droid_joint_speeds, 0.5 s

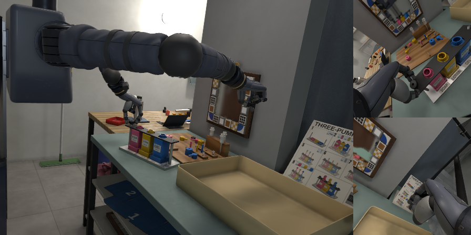R joints 95 62 -99 96 41 -40 61, 688 -331 295, 43 1 -90, 90 -1 43, 0, tips 21 44 80, 18 47 124, 6 44 75, -10 40 66, -22 39 60. L joints 91 40 -116 132 36 -79 108, 433 120 133, -1 -1 -100, -100 -5 1, 28, tips 16 -24 125, 23 -67 125, 6 -68 125, -10 -43 56, -22 -42 51. Torso joints 787. Base. Camera -91 -1023 456, 54 81 -22, 84 -53 12

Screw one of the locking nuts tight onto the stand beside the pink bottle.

[0.00, 0.00, 0.00, 0.00, -0.01, 0.00, 0.01, 1.00, 0.000, 0.000, 0.000, 0.000, 0.000, 0.000, 0.000, 0.000, 0.000, 0.000, 0.000, 0.000, 0.000, 0.000, 0.000, -0.03, -0.58, 0.14, -0.53, 1.01, -0.81, 1.65, 0.69, -0.002, 0.000, 0.000, 0.000, -0.002, 0.000, 0.000, -0.002, 0.000, 0.000, 0.004, 0.013, 0.001, 0.008, 0.014, 0.003, 0.000, 0.000, 0.000]
